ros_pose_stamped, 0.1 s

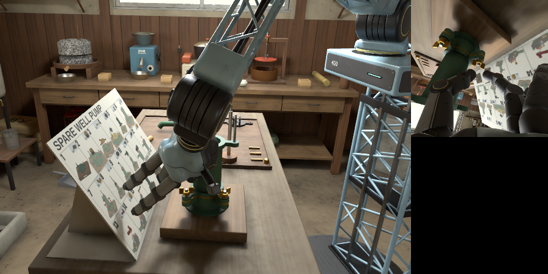R 754 314 1014, 0 -60 -80, 95 24 -18, 14, tips 0 -20 176, 30 122 159, 0 17 178, -30 119 162. Base. Camera 859 985 1392, -21 -90 -37, -98 21 2
pose: {position: {x: 0.7535, y: 0.3138, z: 1.0136}, orientation: {x: 0.561, y: 0.764, z: -0.256, w: 0.187}}
gripper: {position: 0.0135}
thumb: {thumb_x: 0.0000, thumb_y: -0.0198, thumb_z: 0.1757}
index: {index_x: 0.0303, index_y: 0.1221, index_z: 0.1593}
middle: {middle_x: 0.0000, middle_y: 0.0171, middle_z: 0.1779}
ring: {ring_x: -0.0303, ring_y: 0.1189, ring_z: 0.1620}
base: {forward: 0.0000, left: 0.0000, turn_left: 0.000}

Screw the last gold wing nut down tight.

pose: {position: {x: 0.7531, y: 0.3132, z: 1.0133}, orientation: {x: 0.527, y: 0.788, z: -0.248, w: 0.198}}
thumb: {thumb_x: 0.0000, thumb_y: -0.0195, thumb_z: 0.1753}
index: {index_x: 0.0303, index_y: 0.1261, index_z: 0.1554}
middle: {middle_x: 0.0000, middle_y: 0.0180, middle_z: 0.1777}
ring: {ring_x: -0.0303, ring_y: 0.1245, ring_z: 0.1564}
